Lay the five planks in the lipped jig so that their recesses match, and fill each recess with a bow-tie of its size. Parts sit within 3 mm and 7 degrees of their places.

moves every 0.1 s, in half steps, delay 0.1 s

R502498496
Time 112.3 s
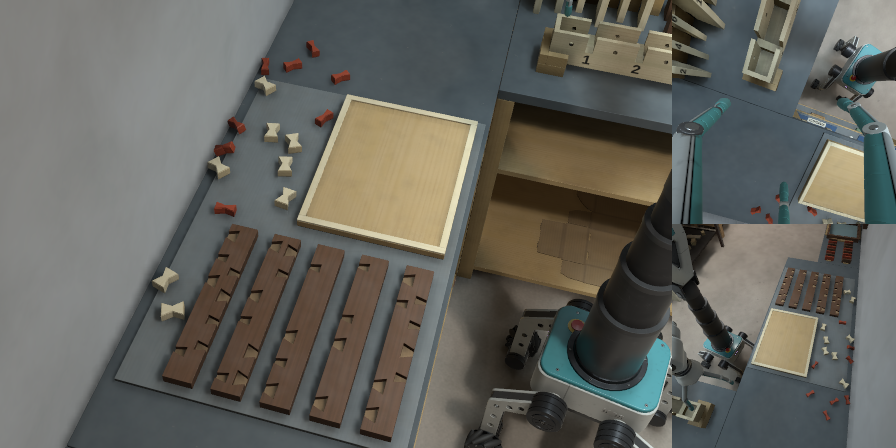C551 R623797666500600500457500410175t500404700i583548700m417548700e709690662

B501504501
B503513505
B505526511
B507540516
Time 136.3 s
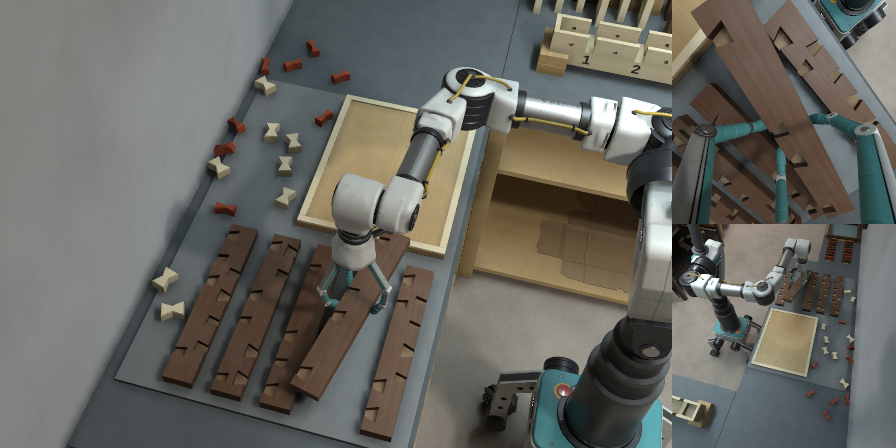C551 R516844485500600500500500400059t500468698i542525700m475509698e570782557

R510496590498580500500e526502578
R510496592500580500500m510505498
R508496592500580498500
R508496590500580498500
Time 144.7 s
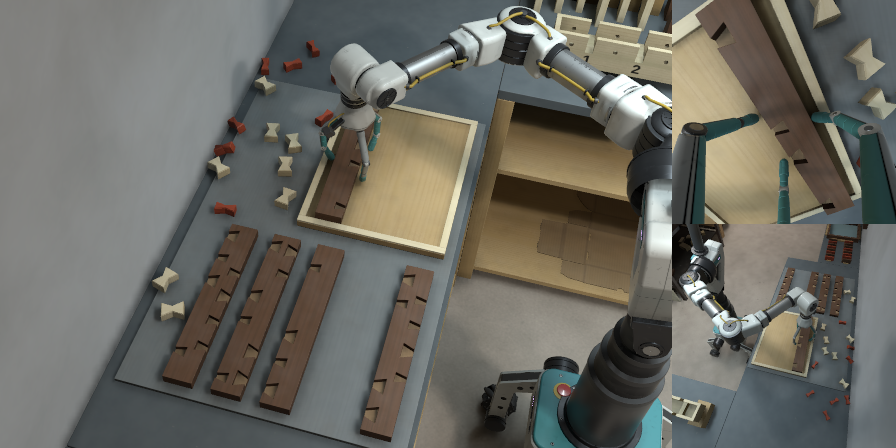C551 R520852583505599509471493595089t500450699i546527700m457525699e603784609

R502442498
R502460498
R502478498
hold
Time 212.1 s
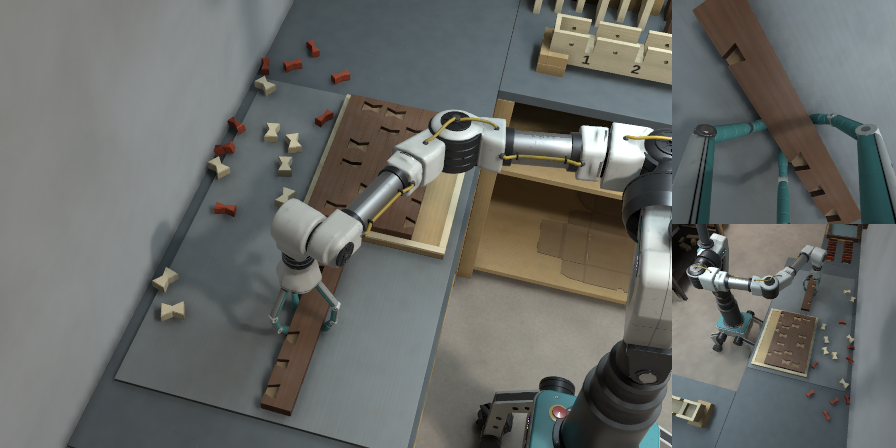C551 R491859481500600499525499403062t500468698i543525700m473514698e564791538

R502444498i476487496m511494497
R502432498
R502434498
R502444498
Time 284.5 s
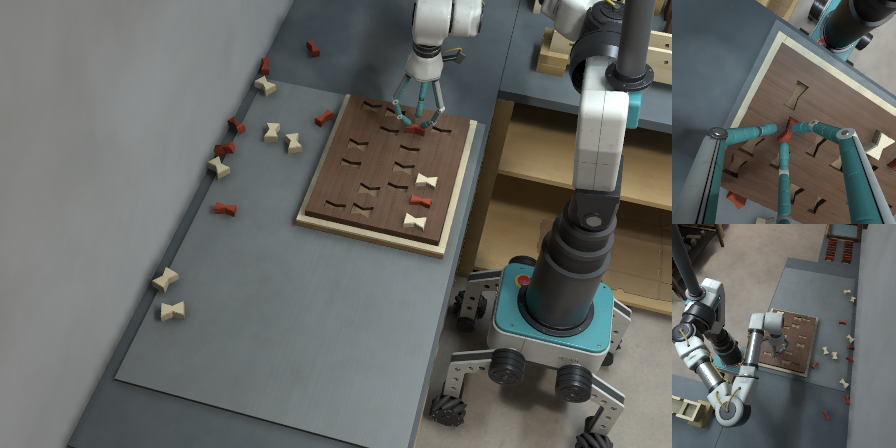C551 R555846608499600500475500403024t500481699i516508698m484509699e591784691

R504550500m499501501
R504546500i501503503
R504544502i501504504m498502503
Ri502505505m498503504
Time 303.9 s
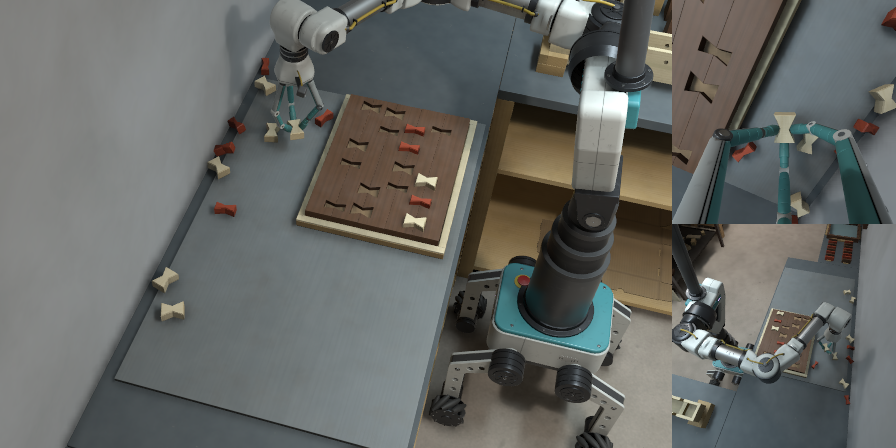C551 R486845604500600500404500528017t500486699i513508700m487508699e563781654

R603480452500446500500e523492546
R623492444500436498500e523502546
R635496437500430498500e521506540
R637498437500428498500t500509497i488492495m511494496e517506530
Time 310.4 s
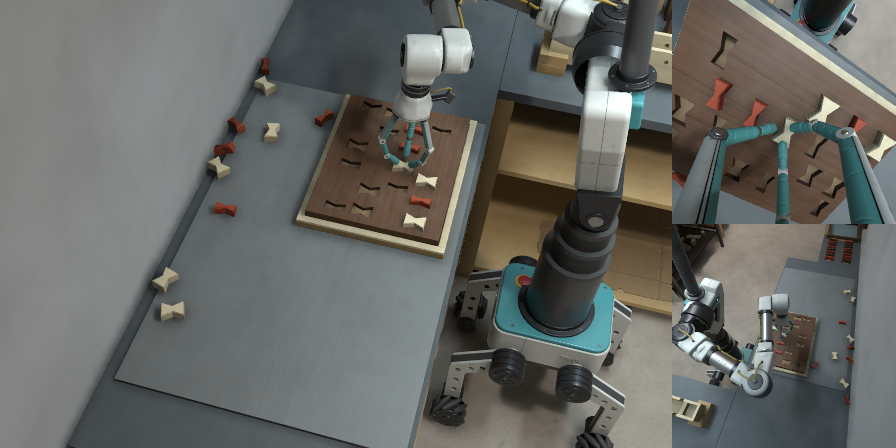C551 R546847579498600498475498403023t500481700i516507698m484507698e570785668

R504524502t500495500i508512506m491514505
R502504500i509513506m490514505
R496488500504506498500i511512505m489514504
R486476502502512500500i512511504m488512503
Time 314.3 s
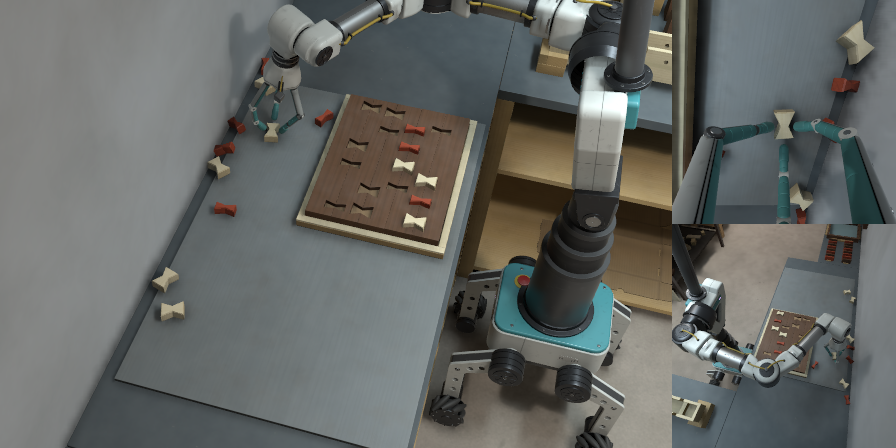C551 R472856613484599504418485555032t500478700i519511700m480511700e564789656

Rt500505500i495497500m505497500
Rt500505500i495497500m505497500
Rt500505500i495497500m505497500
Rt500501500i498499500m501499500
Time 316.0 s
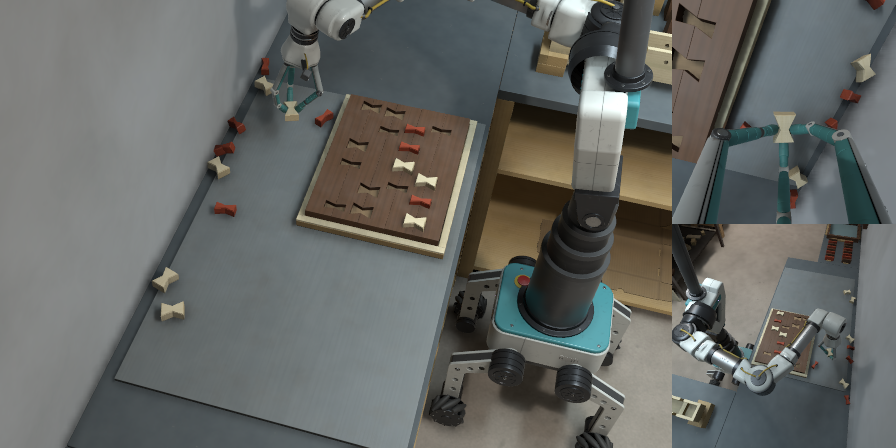C551 R489841615485599500404486525017t500485699i512507699m487507699e574782673

R652498519500412496500
R654500519500410498500
R654500517498412498500
R648500517498416500500e597510576
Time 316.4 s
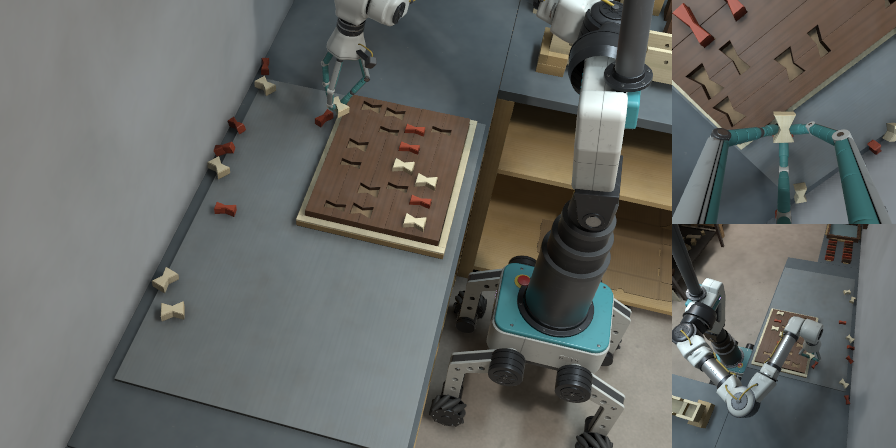C551 R515842619488599493404486474017t500485699i512507699m487507699e590785690

R636500515498422500500e593506566
R608508512498436500500
R578516508498454500500
R542522503498474498500
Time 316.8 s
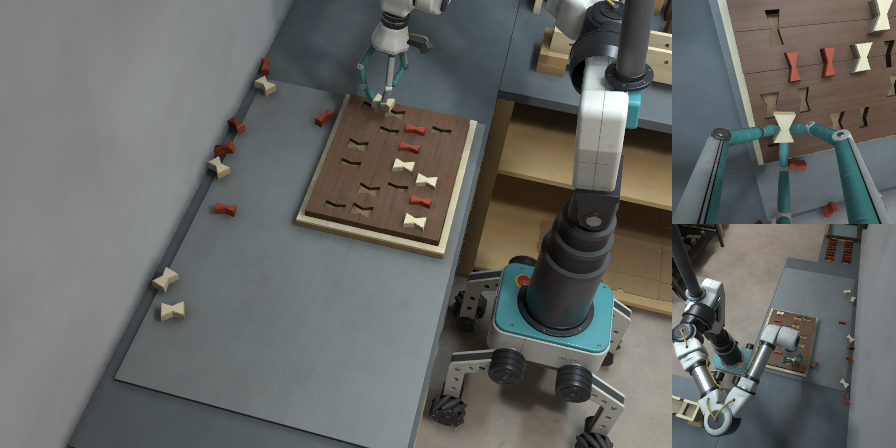C551 R536842621490599488423485438017t500485699i512507699m487507699e602785698

R520524500
R508520498
R502514498
hold
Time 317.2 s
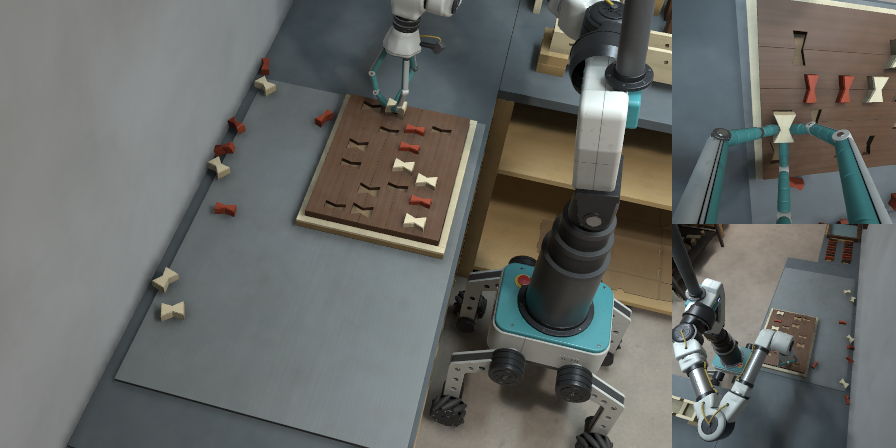C551 R541846622493599486430485430017t500485699i512507699m487507699e606788700

hold
hold
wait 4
R500498496504500500500
R498500496
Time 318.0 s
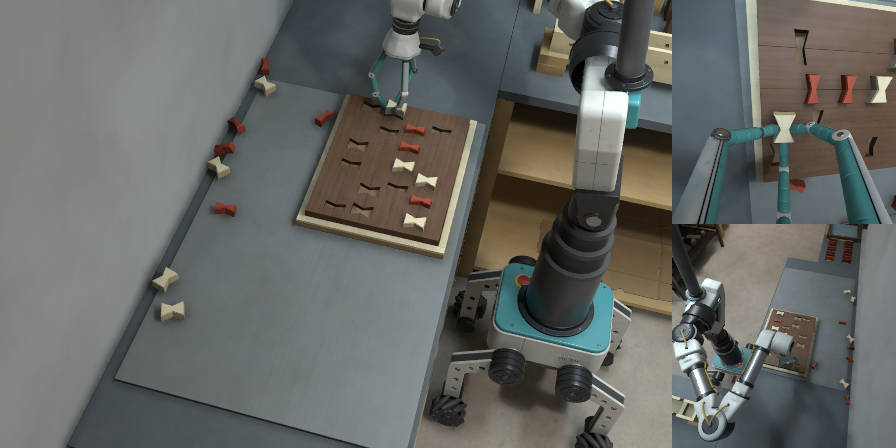C551 R541847622493599486430485430017t500485699i512507699m487507699e606788700

R496504496506498498500
R498508496i487490495
R500508496
R502508498
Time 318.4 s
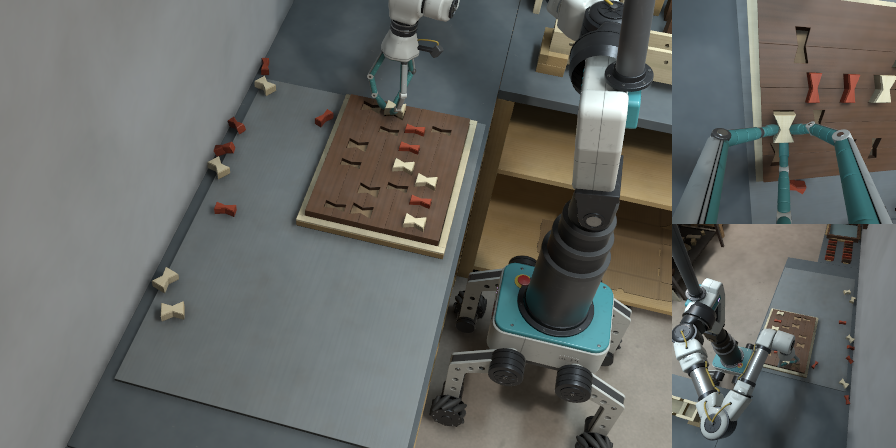C551 R541848622494599488430487429017t500485699i513507700m487507699e604788699

hold
hold
hold
hold
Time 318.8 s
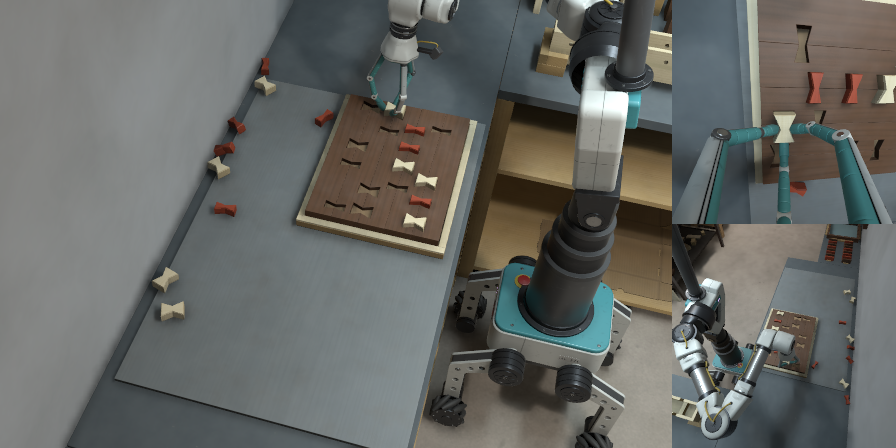C551 R541849622494599488431487429017t500485699i513507700m487507699e604789699

hold
Rt500505499i493495498m507496498
Rt500501500i500500501m500500501
Rt500499500i501500500m499500500
Rt500498500i501500500m499501500
Rt500498500i501501499m498501499
Rt500498500i501501500
Rt500498500
Rt500498500i501500500
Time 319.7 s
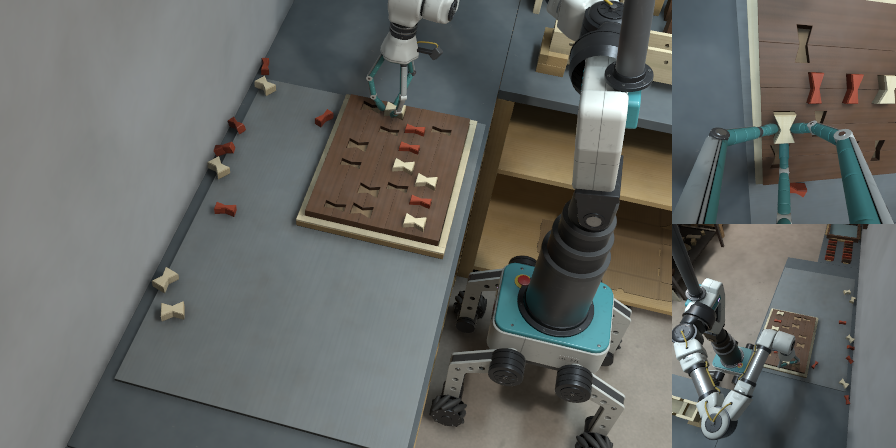C551 R541849622494599489431488429023t500482699i516509700m484509699e604789699

R502496498t500498500
R502490498
R502480498
R502468496502494500500t500501500i501501499m499500500
R506468498508472500500
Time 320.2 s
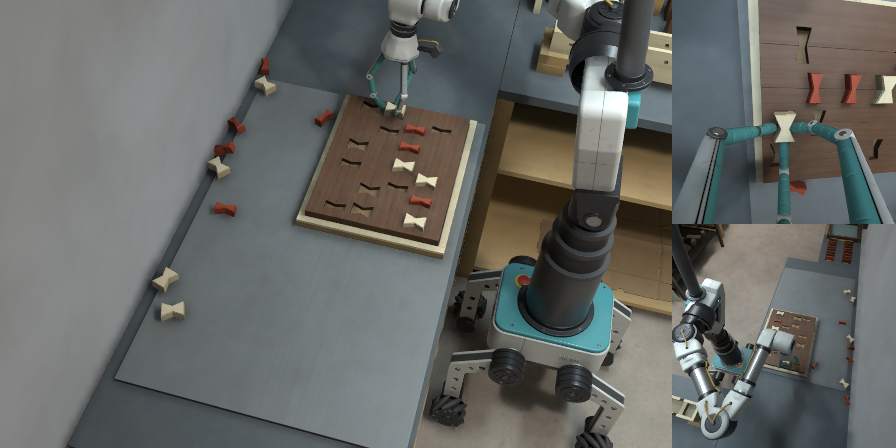C551 R541847622494599489431488429025t500480699i516509700m484509699e604788699

R514476498518438498500
R518488500522422496500e474482485
R516496500520428496500
R510506500512454496500t500499500
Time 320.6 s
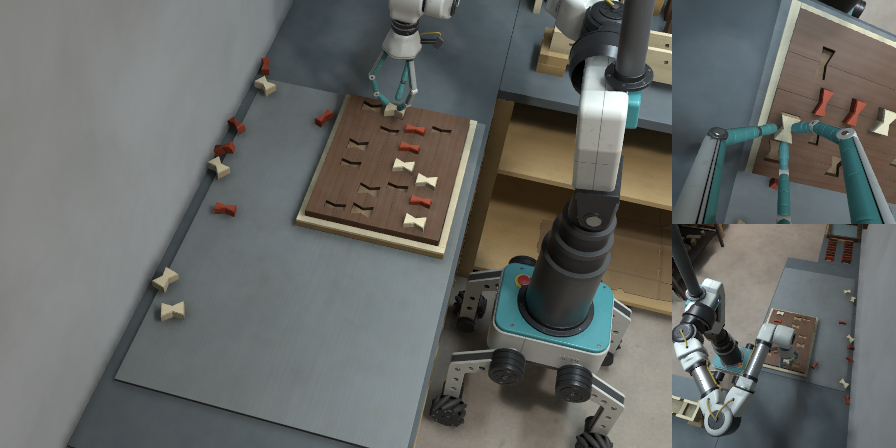C551 R543844623498600496458496409025t500481699i517510699m483509699e600785697

R508522498506476498500
R504534498
R502544498i500500501m500501501
R502550500
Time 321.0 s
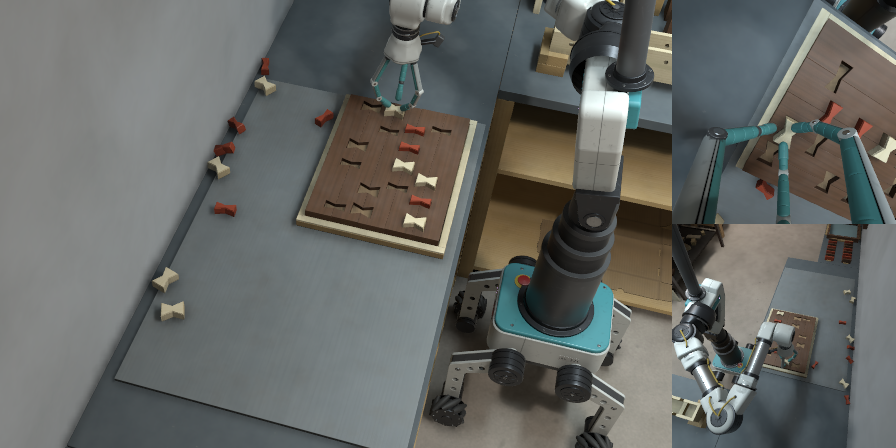C551 R544846623498600500473499404025t500480699i517509698m484508698e598785696

R502550502
R504544502i501503504m497504503
Rm496505505
Ri504505507m494506506
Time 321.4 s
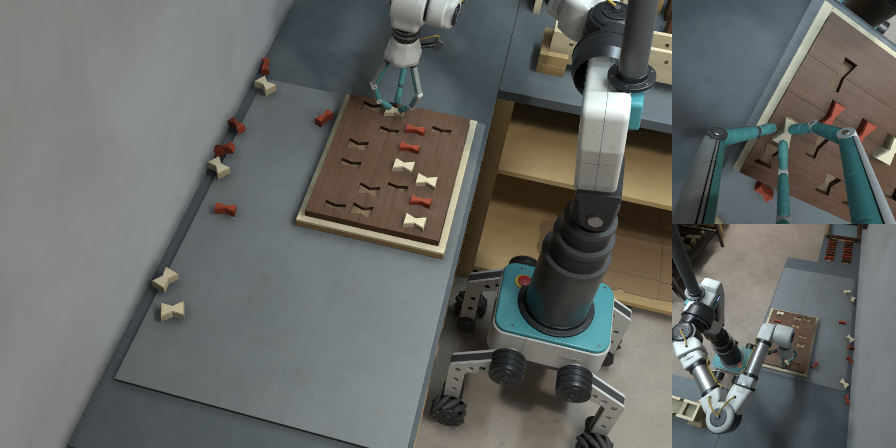C551 R543848622497600499473499404019t500480699i513506695m487506696e599787696

Ri507506507m493507506
Ri509507508m492508507
Ri511508508m491509507
Ri513509509m490509508
Ri515510509m489509508
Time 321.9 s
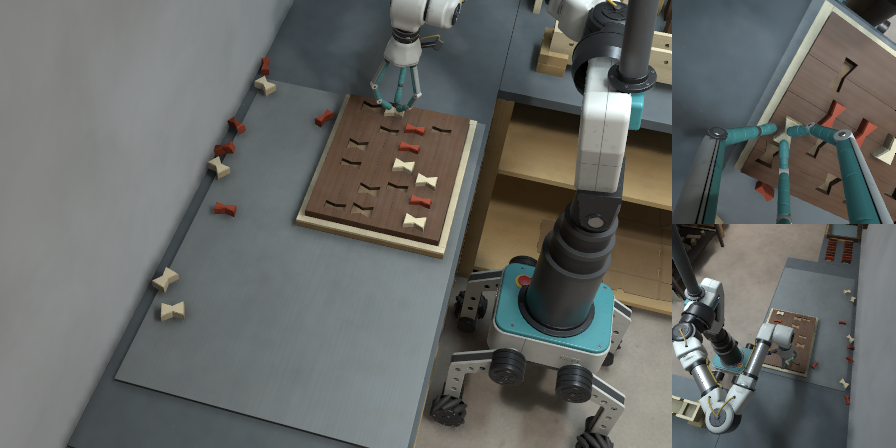C551 R543848623497600499473499404017t500480699i510506696m488507697e599787696

Ri516510509m488510508
R506540500t500499501i520511509m485511508
R506534500i521512509m483512508
R506520498t500499500i523512508m481512507
R506500498502502494500i524512508m480512507
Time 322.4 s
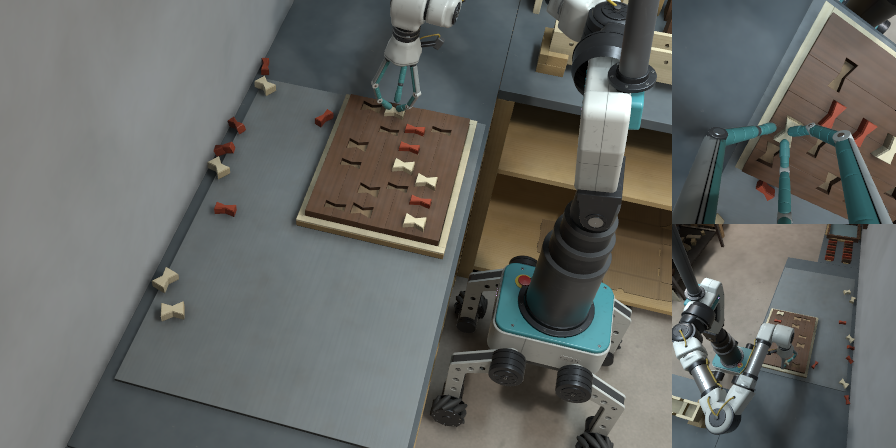C551 R543847623497600499473499404019t500479700i510508698m488508698e599787697

R500486496502508496500i526512507m479512506
R488478494502518498500i525510505m480510505
R470480493500534498500m498499499
R446482493500554500500i494496497m511492496e472486479
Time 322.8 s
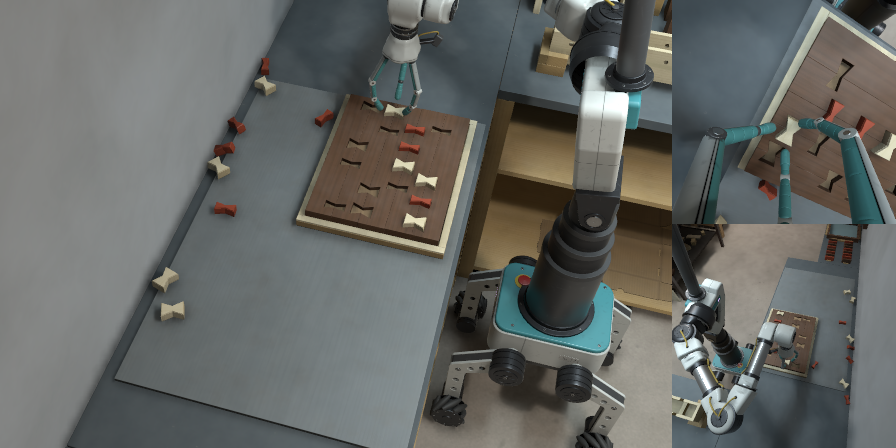C551 R543845623499600500469500405051t500479699i532519705m468520705e597786696

R426490491500572500500i484492495m513492495e463488473
R412496494500586500500i485492496m509495497e457490465
R408498492500592500500
R406498494500594502500i497498499
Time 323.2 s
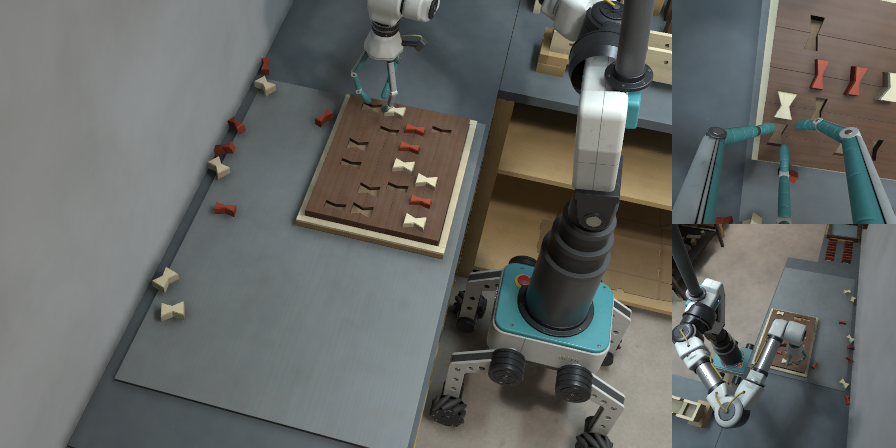C551 R531843622500600500436500423033t500479699i522512700m480512700e591783691

R406500492500592502500
R404500494500592502500
R408500494500590502500
R416500494500584502500e457496453
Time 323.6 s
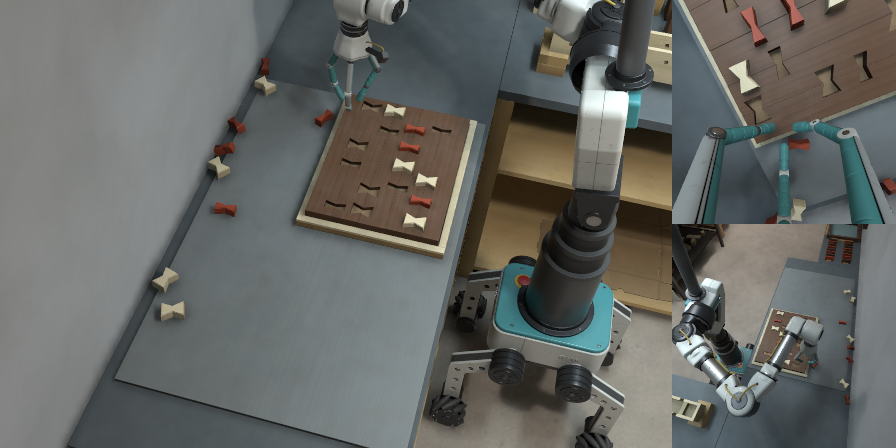C551 R515843622500600500405500469030t500479699i519510699m482511700e582783683

R434508493500568502500e467498463
R454518495500548502500
R474528497500528502500
R488534498
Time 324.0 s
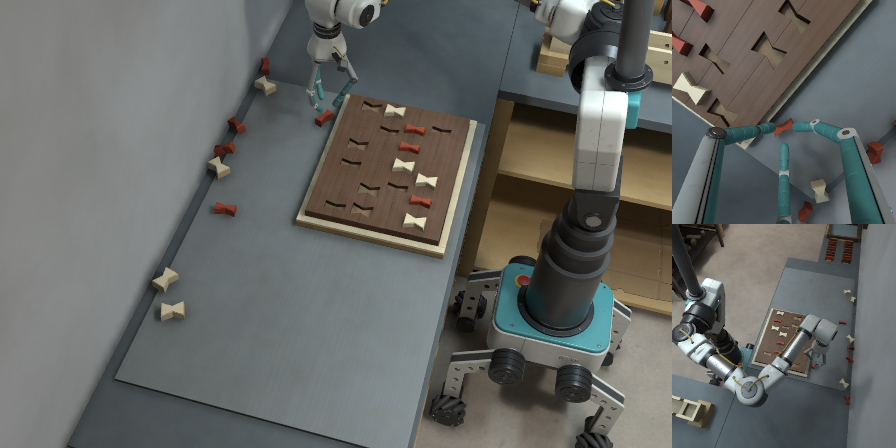C551 R502845621500600500401500512030t500479699i519510699m482511700e576782675

R496532498
R500524498
R502512498
hold
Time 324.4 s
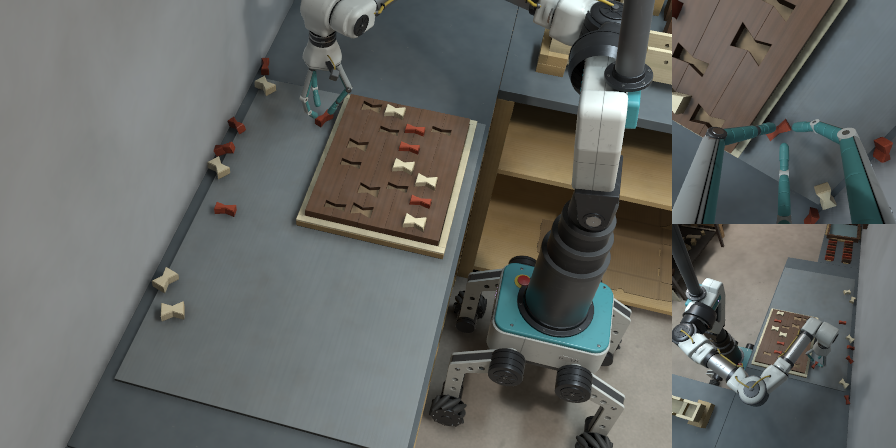C551 R500850621499600500402500518030t500479699i519510699m482511700e575785675

hold
hold
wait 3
R500502498500502498500
R500510498
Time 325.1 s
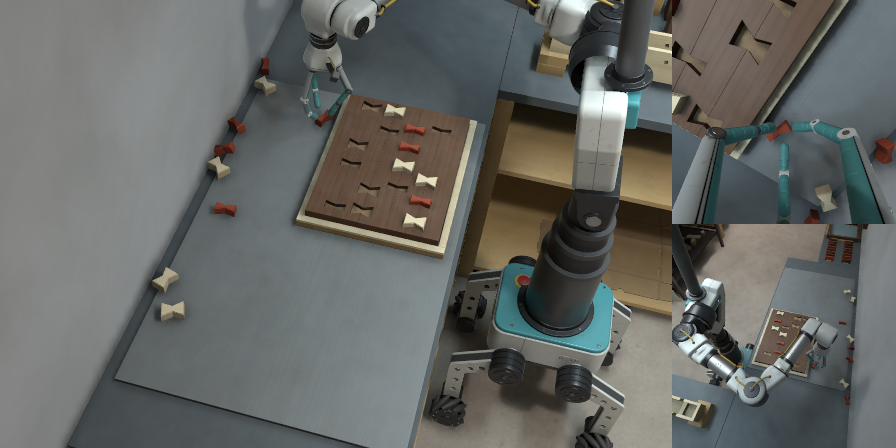C551 R500851621499600500402499518030t500479699i519510699m482511700e575785675

R500518498502502498500
R502526498502502500500
R502530498t500503500i497499500m503498499
R502524498t500505500i496498500m505497499
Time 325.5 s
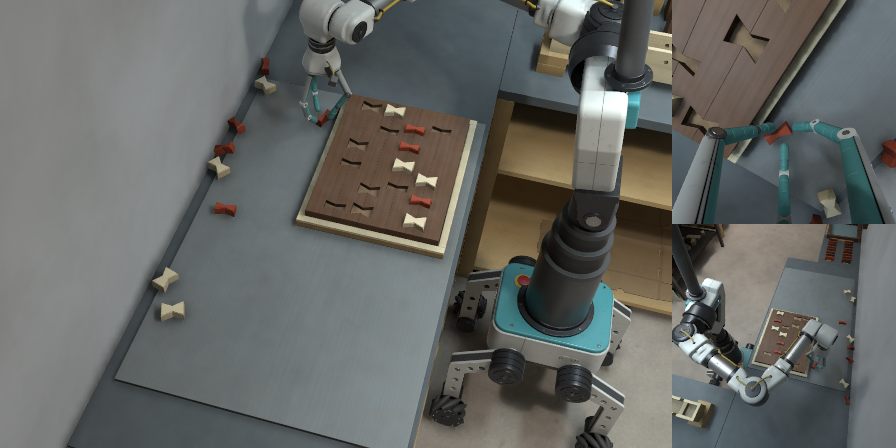C551 R500855621500600500402500519030t500479699i519510699m482511700e575787674

R500516498i496498500m505497500
Rt500505500i496498500m504497500
Rt500505500i496498500m504497500
Rt500505500i496498500m504497500
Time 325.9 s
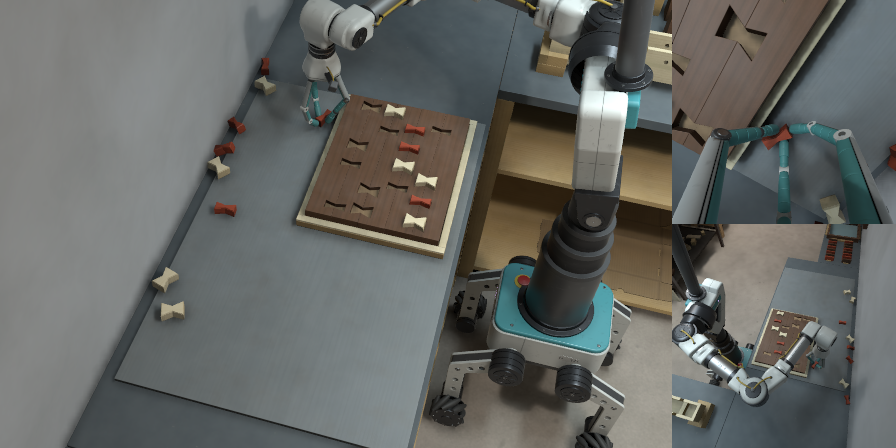C551 R500858621500600500402500519017t500486699i513508699m488507699e575789674

Rt500501500i496497500m501500500
Rt500503499i495497498m505497498
R502498498t500508497i490494496m510494496
R502492498t500510496i489494495m512493495
R502482498
R502458498i490494496m512493495
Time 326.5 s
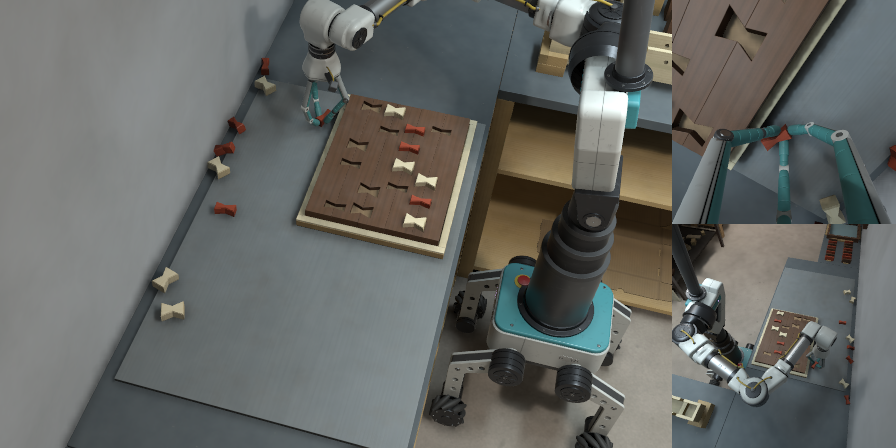C551 R500858621500600500402500519012t500488699i511507699m489507699e575789674

R502438496m512492495
R506422490500494500500i489493496e498460496
R514424482500484500500
R529442461500464500500t500509497i489493495
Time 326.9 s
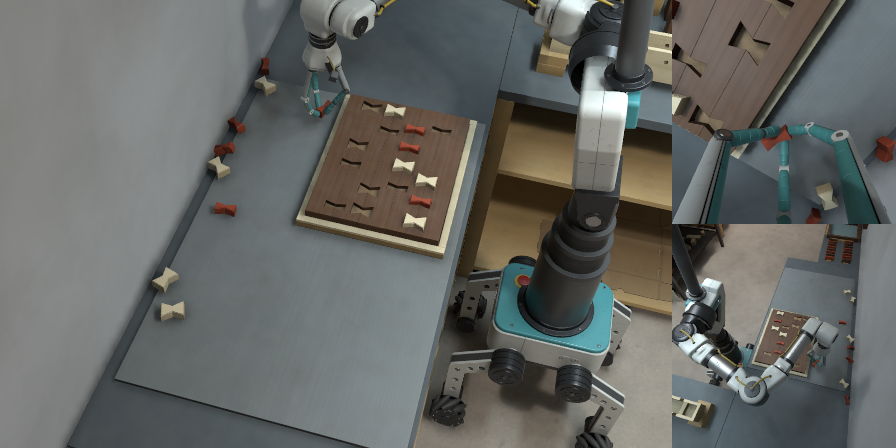C551 R500849621500600500402500519012t500488699i511507699m489507699e575785674

R545464443500446498500i488493495m513491494
R559482425500428498500
R566492413500416498500
R572498407500410500500e490502486
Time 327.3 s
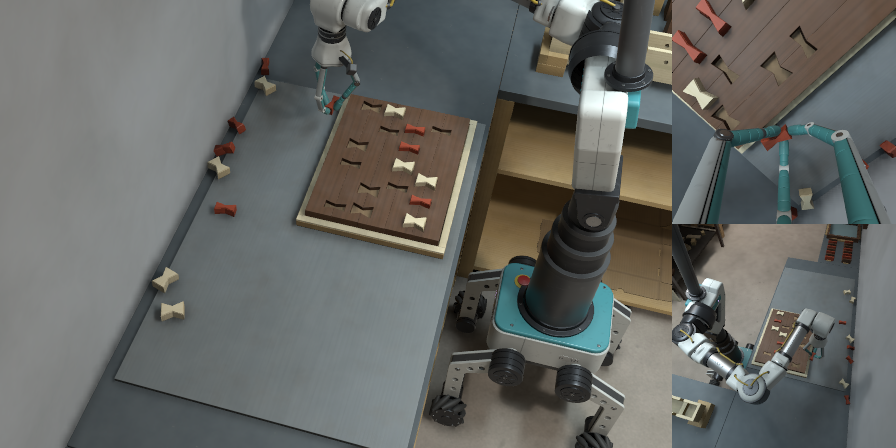C551 R506841612500600500400500491011t500488699i511507699m489506699e574781673

R574498405500408500500e488500482
R574498405500408500500e484500476
R574498405500408500500e481504472
R574500405500408498500
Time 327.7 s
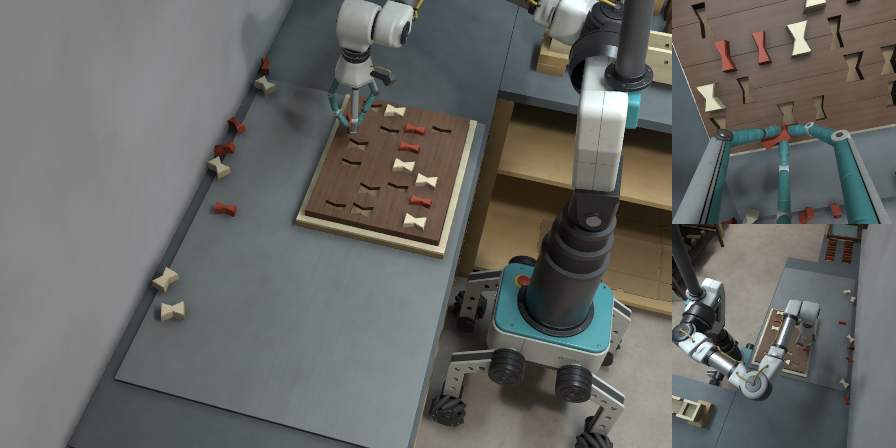C551 R519841597500600501420500440011t500488699i511507699m489506699e572781670

R574498405500408498500
R574498405500408498500
R574498405500408500500
R572500409498412500500
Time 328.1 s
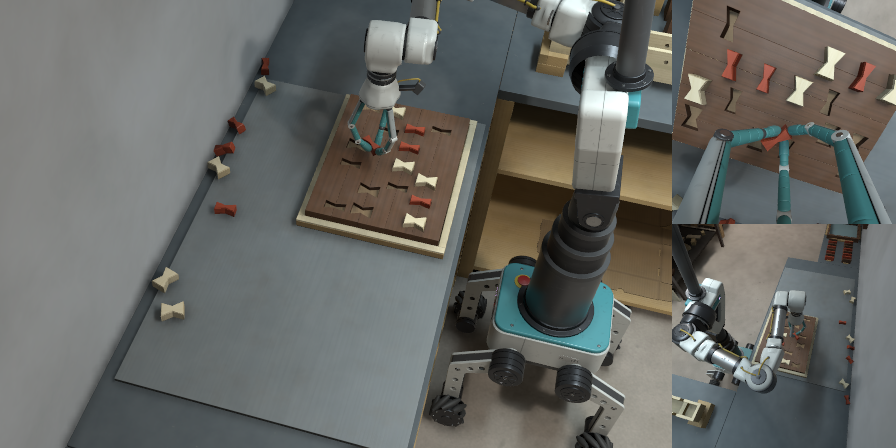C551 R532841580500600501464501407011t500488699i511507699m489506699e567781663

R566502415498418500500
R553508431500434498500
R539514449500452498500
R521520472500472498500
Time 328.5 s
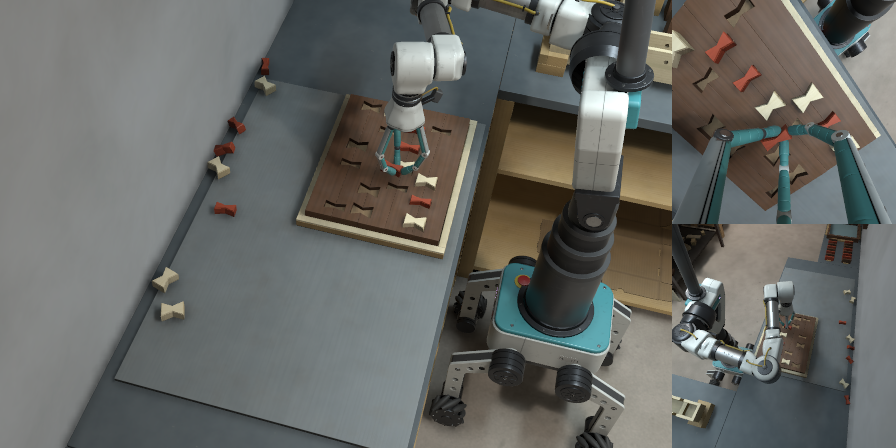C551 R543842566500600500513500401011t500488699i511507699m489506699e563783654

R512524486e498512498
R504520496
R502514498
R500506498500500502500
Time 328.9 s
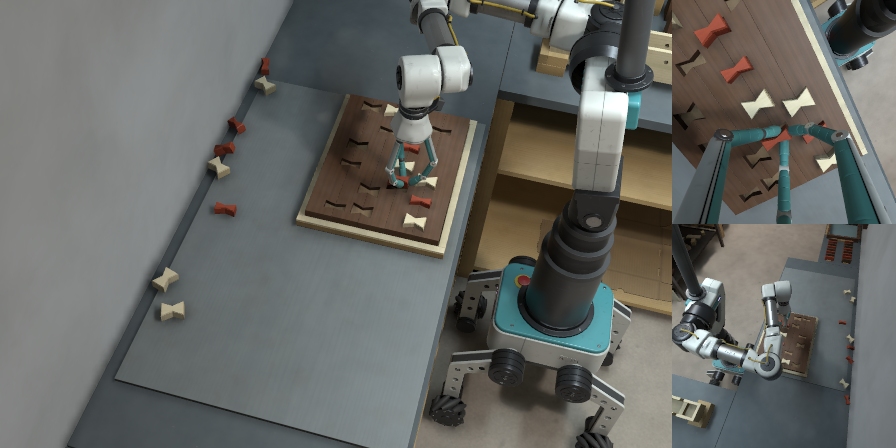C551 R546846562500600500525500403011t500488699i511507699m489506699e562785651

R502502498m513490494
hold
hold
hold
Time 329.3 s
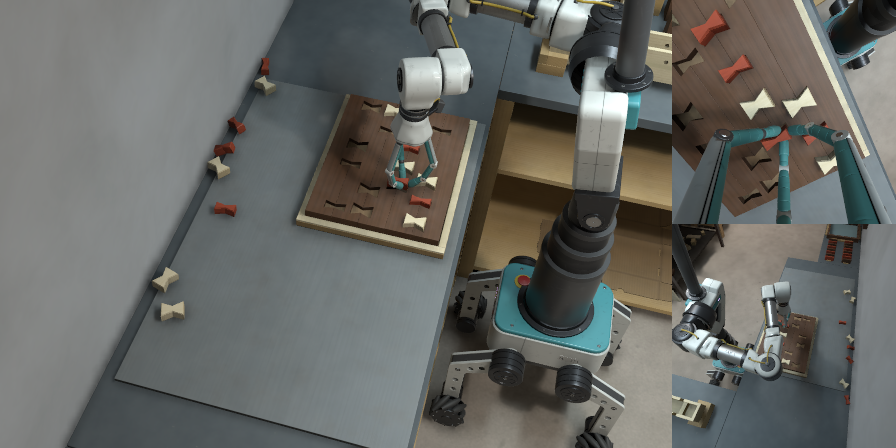C551 R546847562500600500525500403012t500488699i510506699m489506699e562785652

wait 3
R500500496500498500500
R500504496
R500510496
R502510498
R502508498
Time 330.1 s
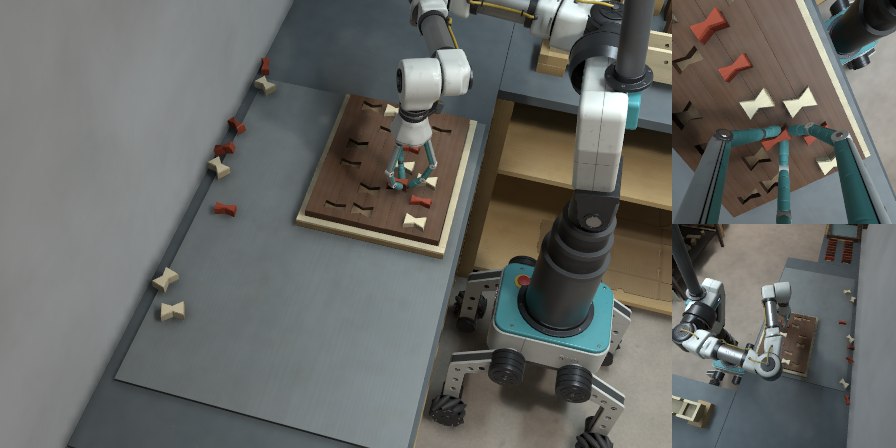C551 R545848562500600500526500404012t500488699i510506699m489506699e562786651

R502504498
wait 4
Rt500505499i494496498m506495498
Rt500501500i500500501m500500501
Rt500499500i501501500m499500500
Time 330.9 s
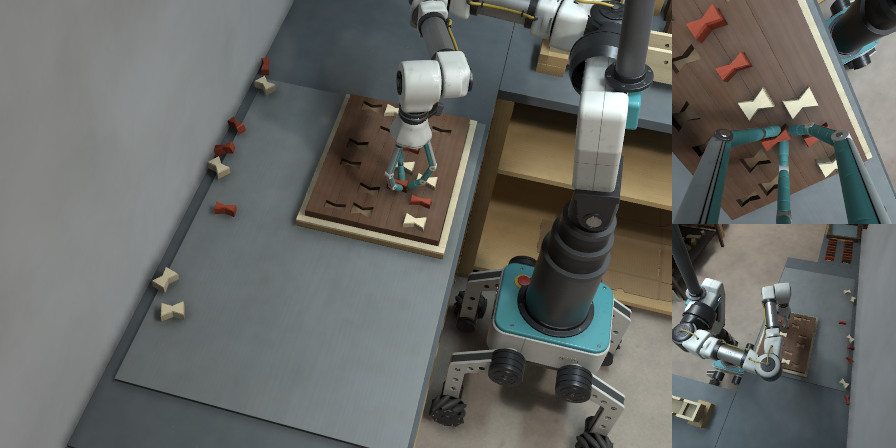C551 R546848562500600500526500404013t500487699i511507699m489506699e562786652

Rt500498500i501501500m499501500
Ri502501499m499501499
Rt500497500i502501500m498501500
Rt500497500i503502500m497501500
Rt500497500m497502500
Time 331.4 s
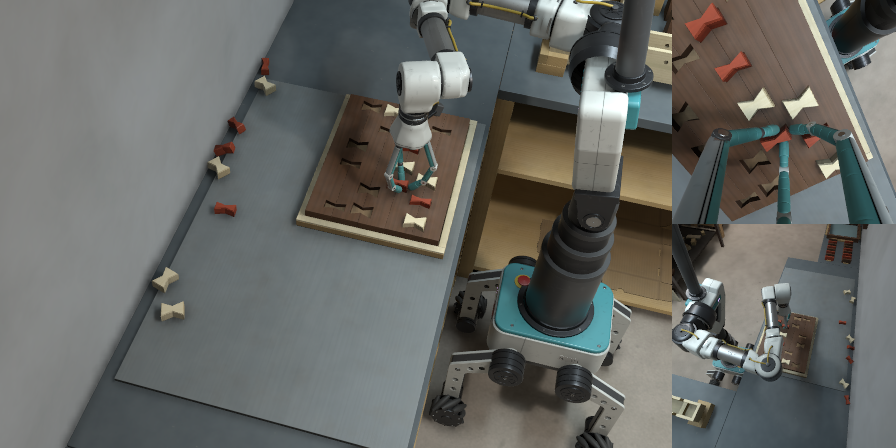C551 R546849562500600500526500404018t500485699i513508699m487508699e562786652

Rt500498500i502501500
hold
R502496498t500499500i501500500
R502492498
R500484498500502500500
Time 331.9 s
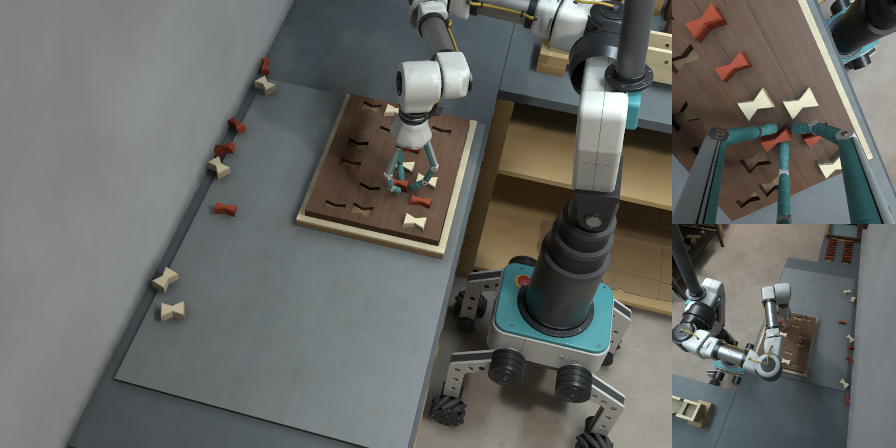C551 R546849562500600500526500404024t500481699i516509699m484509699e562786652

R500474500500506500500
R496472504500530500500
R488480510500566500500
R484490514500586500500
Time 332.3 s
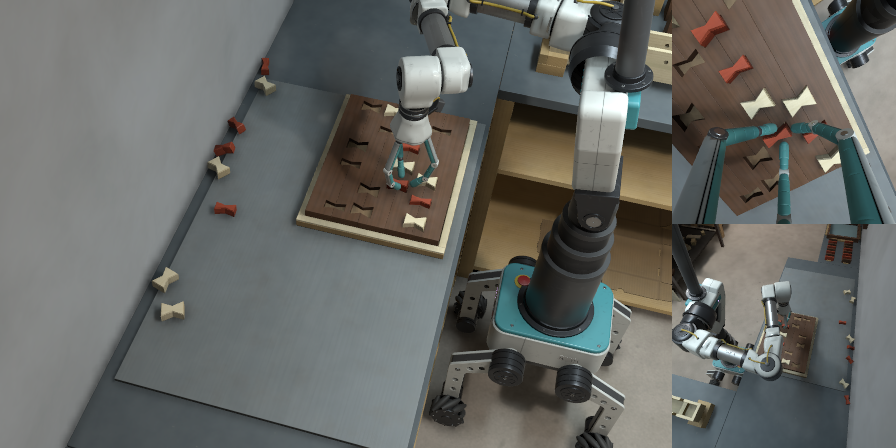C551 R545845562500600500521500402025t500481699i516509699m484509699e562784652

R486498512500576498500
R492508508502550498500
R498520502502524500500
R500532498
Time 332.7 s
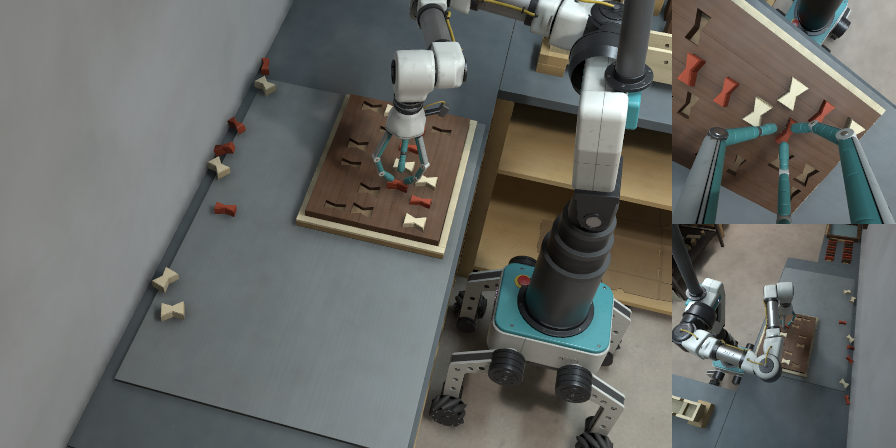C551 R543845565500600500476500403025t500481699i517509699m484509699e562783653

R502544498i500501501m498500501
R502548500i501502502
R502546500i502503503m495503503
R502544502i503504504m495504504
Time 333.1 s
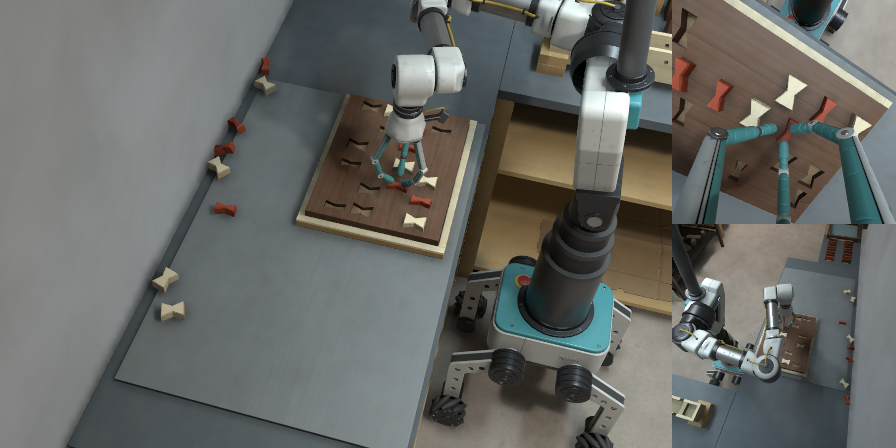C551 R542847564499600499474499404021t500481699i515507696m486507697e563785654

R502542502i504505505m495505505
Ri504506506m494506506
Ri505507507m494507506
Rm493507507
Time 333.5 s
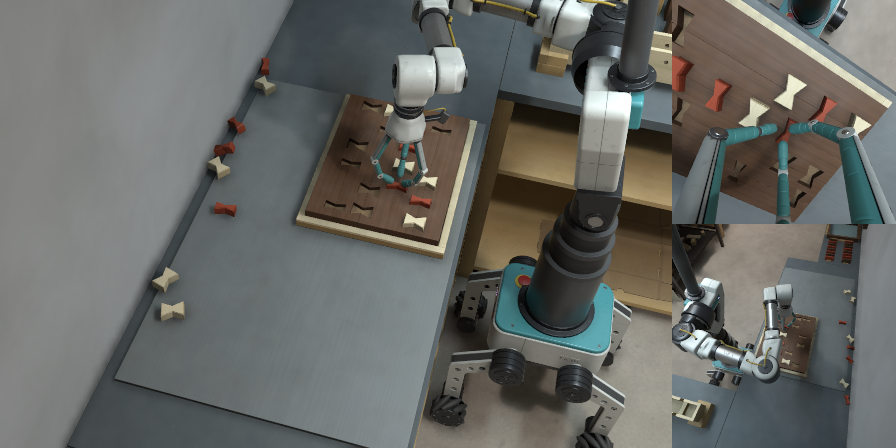C551 R542848564498600499474498404021t500481699i515506696m486506696e563786654

Ri506508507m492508507
Ri506509508m491509507
Ri507510508
R504542502t500498500i509511508m488511507
R502536502i510512508m487512507
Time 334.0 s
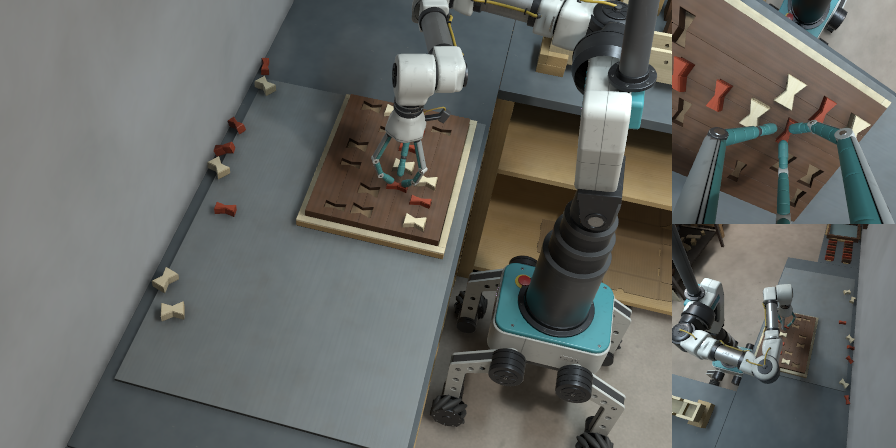C551 R543847564498600499474498404021t500481699i514507698m486507698e563786654

R502522500t500495500i514514507m483514506
R502500500i516515507m482514506
R496482502i518514506m480514505
R490470508i518513505m481512504
